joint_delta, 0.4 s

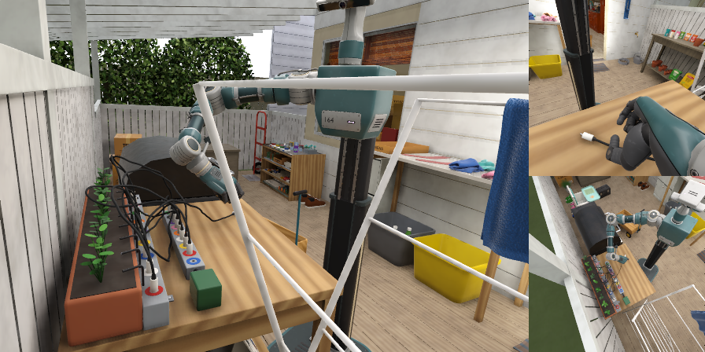R joints 71 63 -101 97 120 -79 -76, 329 -239 74, -44 -16 -89, -31 95 -1, 10, tips 17 29 106, 17 65 108, 7 44 74, -10 40 66, -21 39 60. Torso joints 811. Base. Camera 1053 484 421, -76 -61 -25, -64 77 6

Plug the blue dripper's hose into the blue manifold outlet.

R445509487464490504435499t500500500i500500500m500500500r500500500l501500500 B500500500
